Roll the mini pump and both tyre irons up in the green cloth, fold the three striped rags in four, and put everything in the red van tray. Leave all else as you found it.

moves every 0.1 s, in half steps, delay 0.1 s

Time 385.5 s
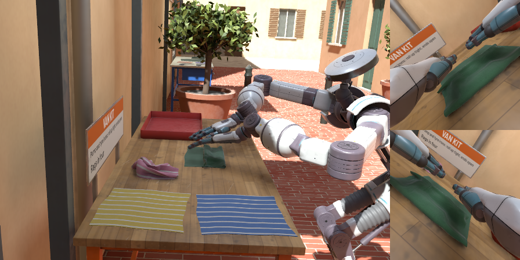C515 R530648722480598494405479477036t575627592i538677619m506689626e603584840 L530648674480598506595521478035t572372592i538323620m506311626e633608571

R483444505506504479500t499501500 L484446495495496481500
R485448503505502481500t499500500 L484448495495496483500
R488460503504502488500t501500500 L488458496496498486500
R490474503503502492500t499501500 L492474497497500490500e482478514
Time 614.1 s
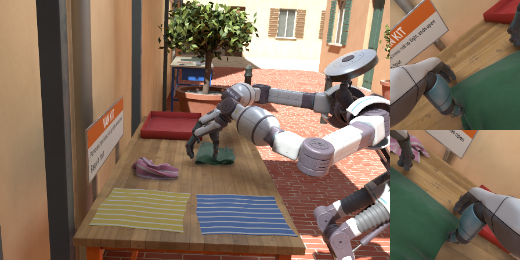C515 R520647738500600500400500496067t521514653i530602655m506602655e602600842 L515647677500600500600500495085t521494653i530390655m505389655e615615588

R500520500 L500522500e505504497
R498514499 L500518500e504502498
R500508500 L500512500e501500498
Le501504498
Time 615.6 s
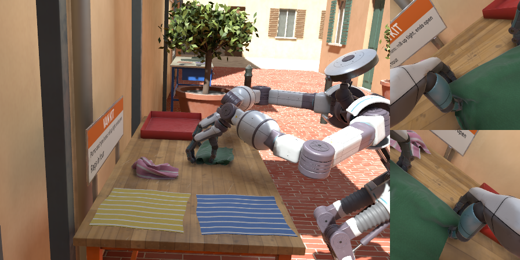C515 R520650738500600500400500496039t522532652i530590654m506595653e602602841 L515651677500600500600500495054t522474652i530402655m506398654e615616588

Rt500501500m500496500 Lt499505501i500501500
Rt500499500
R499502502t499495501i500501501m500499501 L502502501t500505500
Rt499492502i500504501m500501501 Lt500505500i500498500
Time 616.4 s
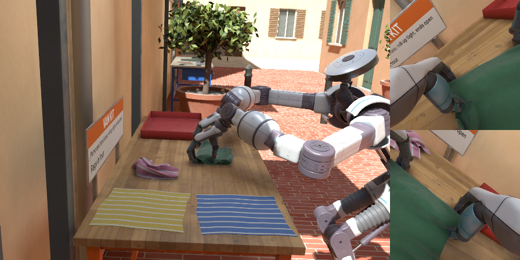C515 R520650739500600500400500496048t521524653i530592654m506592654e602602842 L516651677500600500600500495059t521481653i530402654m506402654e615616588

Ri500502500 Li501498500
Rt500501500i500501500 Lt500498500i500503500m500503500
Rt501507500i500496500m500498500 Lt500495500i500503500m500501500
Rt501514498i500492499m500496499 Lt501487499i500508500m500503500
Rt501518497i500488498m500494499 Lt501480497i500512498m500505499
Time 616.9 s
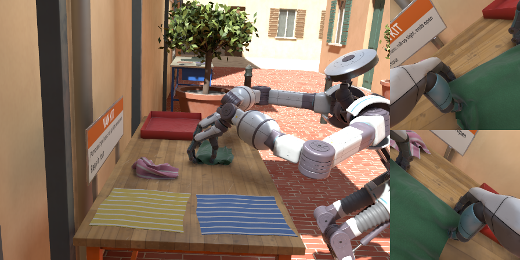C515 R520650739500600500400500496040t522529653i530589654m506591654e602602842 L516651677500600500600500495051t522476653i530405654m506404654e615616588

Rt501519495i500487497m500492498 Lt502476495i500516497m500509499
R498500499t501511498i500492499 L500502500t501483496i500513498m500509499
Rt501506499i500495499m500495499 Lt501489498i500509499m500508499
Rt500500501i500499501m500497501 Lt500497500i500504500m500505500
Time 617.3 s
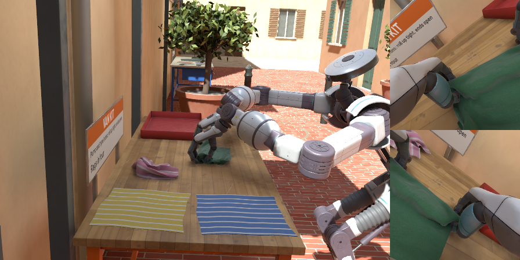C515 R520651738500600500400500496013t523546649i530577652m506582652e602602841 L516651677500600500600500495014t523453648i530422652m506415653e615616588

Rt500498501 Lt499501501m500504500
Rm500498501 Lt499504502i500500501m500502501
Rt499499501i500499500m500498500 Lt499503502i500501501m500502501
Rm500498500 L501502498t500500501i500502500m500502500
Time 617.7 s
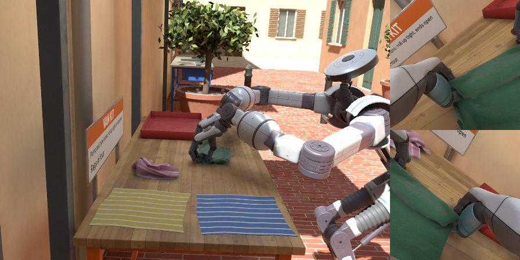C515 R520650738500600500400500496013t523544650i530577653m506580653e602602841 L516651677500600500600500495014t522455650i530423653m506418653e615616588

Rt500502500i500498500m500498500 Lt500495499i500504499m500504499
Rt501508498i500494499m500496499 Lt501489497i500508498m500506499
Lt501491497
Rt500505499 Lt500495499
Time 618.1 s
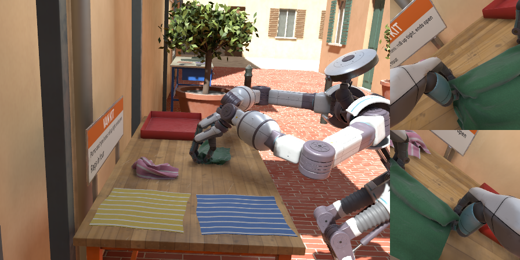C515 R520650738500600500400500496004t523550650i530572652m506576653e602602841 L516651677500600500600500495002t523449649i530428652m506424653e616616587

Rt499500500i500499500m500499500 Lt500500501i500502500
Rt499497502i500501501m500500501 Lt500503502i500500501m500500501
Rt499495502 Lt499504502i500499501m500499501
Rt500495502i500502501 Lt499504502
R498502499 Lt500504501m500500501
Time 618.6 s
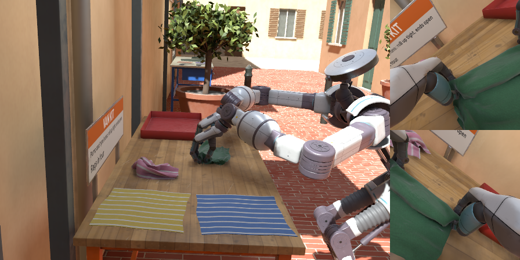C515 R520650738500600500400500496009t522545652i530574654m506576654e602602841 L516651677500600500600500495006t522452652i530427653m506424653e616616587

Rt500497501 L500502500t500504501i500498501
Rm500500501
Rt500497501i500501501 Lt500503501
Lt500503501
hold
Ri500501500 Lt500503501
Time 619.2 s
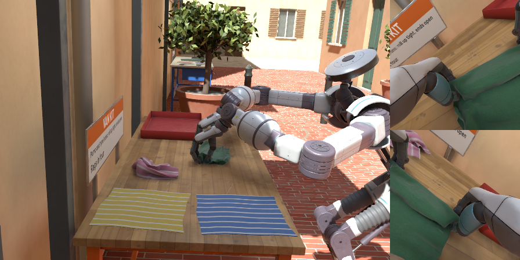C515 R520650738500600500400500496012t522543653i530574654m506575655e602602841 L516651677500600500600500495010t522455652i530426654m506425654e616616587

Rt500500501i500499500m500498500 Lt500502501m500502500
Rt500502500i500498500m500499500 Lt500499500m500501500
Rt501507498i500495499m500497499 Lt500494498i500504499m500502499
Rt501511497i500493498m500496499 Lt501490497i500507498m500503499
R499502502t501511497i500493498m500496499 Lt501488496i500508497m500504498
Rt501514495i500490497m500495498 Lt502483494i499512496m500506498
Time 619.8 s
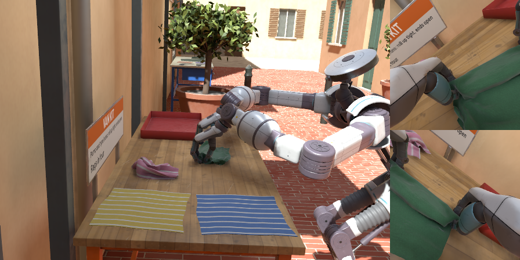C515 R520650738500600500400500496001t522550651i530570654m506571654e602602841 L516651677500600500600500495000t522449651i530429653m506428653e616616587

Rt502517494i499487496m500495498 Lt502483494i499512496m500505498
Rt502519492i499485494m501495498 Lt502483493i499513495m500504498
Rt503519492i499484493m501496498 Lt503482493i500515495m500503499
Rt503519492m500497499 Lm500503499
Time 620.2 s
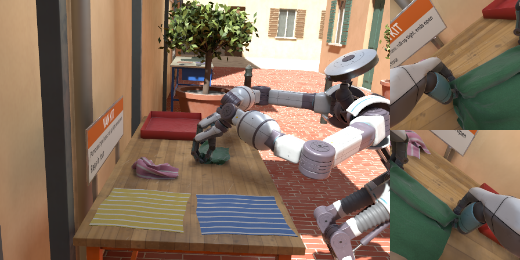C515 R520650738500600500400500496000t521553651i530571654m507565651e602602841 L516651677500600500600500495000t522448651i530429654m506433651e616616587

hold
Lt502481492i499516494m500503499
Ri499483494
hold
Rt504519492
Ri500482493m500498499
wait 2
R500500500 L500500500
R500496500 L499496502
R500490500 L499490502
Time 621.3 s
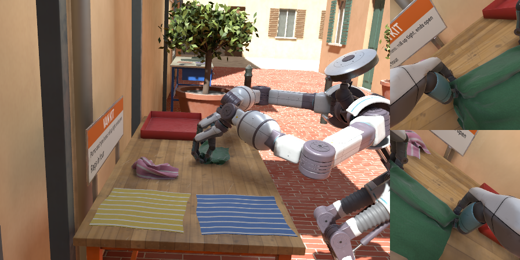C515 R520650738500600500400500496000t520553651i529571654m506564651e602602841 L516651677500600500600500495000t522448651i530429654m506434651e616616587

R498484499 L500486500
R498482499e500484500 L502484501
R500484500 L502484501
R500484500 L500484500
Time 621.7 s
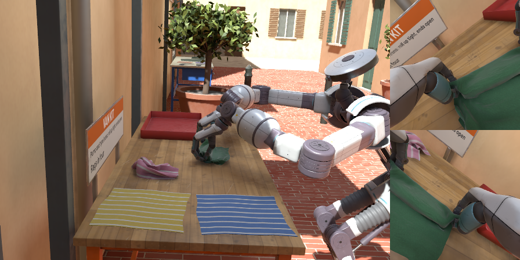C515 R520647738500600500400500496000t520553651i529570654m506564651e602599841 L516648677500600500600500495000t522447651i530429654m506434651e615615588

R501486498 L500484500
R501484498 L499484502
R500484500 L499484502
R500484500 L500484500
